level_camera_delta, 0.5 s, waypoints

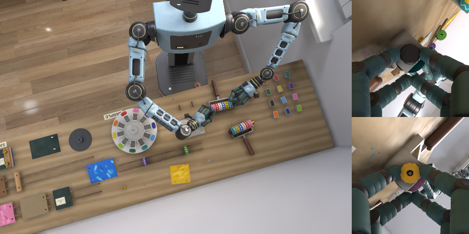R 198 1120 174, 71 41 57, -14 -70 70, 17, tips 19 -17 131, 19 17 131, -19 7 127, -19 -5 127. L 320 1120 227, -71 42 -57, 14 -71 -69, 18, tips 19 16 130, 19 -18 131, -19 -4 127, -19 7 127. Base. Camera 1164, 0 99 12, 100 0 0

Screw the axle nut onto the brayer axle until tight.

R500501500500500500517t500489500i500511500m500514502r500484502 L500500500500500500517t500510500i500490499m500484502r500514502 B500500500
